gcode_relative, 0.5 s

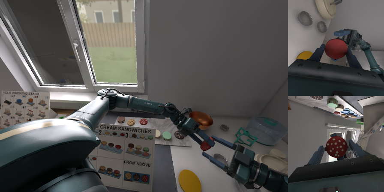R 477 -8 219, 19 97 -16, -94 14 -30, 80. L 477 13 226, 1 -91 -42, -43 -38 81, 69. Base. Head 39 30. Camera 100 57 617, 67 54 -50, 63 -78 0

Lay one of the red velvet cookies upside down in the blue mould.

T1 G91 G1 X-0.2 Y-14.4 Z-6.5
T2 G91 G1 X0.1 Y25.2 Z13.3 A1.4 B-0.8 C-1.0 S65.8
